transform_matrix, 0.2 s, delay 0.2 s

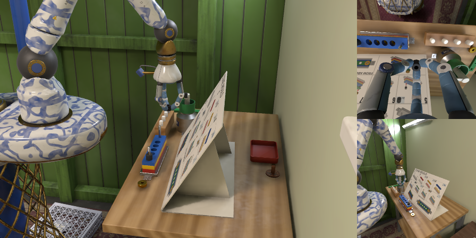R 406 187 150, 2 0 -100, 47 88 1, 14, tips 0 -16 146, 13 7 147, -13 8 147. Base. Camera 647 -1020 669, -15 89 -42, 99 17 0
matrix: -0.884 0.468 0.022 0.406 0.468 0.884 0.000 0.187 -0.019 0.010 -1.000 0.150; gripper: 0.014; thumb: 0.000 -0.016 0.146; index: 0.013 0.007 0.147; middle: -0.013 0.008 0.147
base: 0.000 0.000 0.000

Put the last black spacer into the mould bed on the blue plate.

matrix: -0.946 0.325 0.007 0.397 0.325 0.946 0.002 0.143 -0.006 0.004 -1.000 0.122; gripper: 0.000; thumb: 0.000 -0.007 0.142; index: 0.000 0.000 0.139; middle: 0.000 0.000 0.140
